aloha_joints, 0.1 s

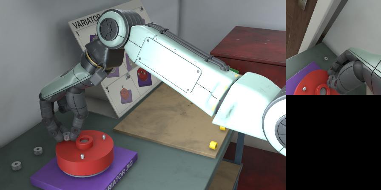R joints 7 17 92 13 -75 -22, 679 -12 891, 0 0 -100, 97 26 0, 8, tips 20 43 148, 31 69 150, 7 70 149, -13 50 68. Torso joints 706. Camera 238 451 1278, 44 -79 -43, -88 -48 0
[0.125, 0.297, 1.614, 0.232, -1.308, -0.376, 0.07, 0.020, 0.043, 0.148, 0.031, 0.069, 0.150, 0.007, 0.070, 0.149, -0.013, 0.050, 0.068, 0.706]

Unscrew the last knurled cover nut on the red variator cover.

[0.182, 0.358, 1.520, 0.422, -1.387, -0.706, 0.00, 0.021, 0.069, 0.138, 0.028, 0.056, 0.145, 0.007, 0.057, 0.143, -0.013, 0.052, 0.068, 0.706]
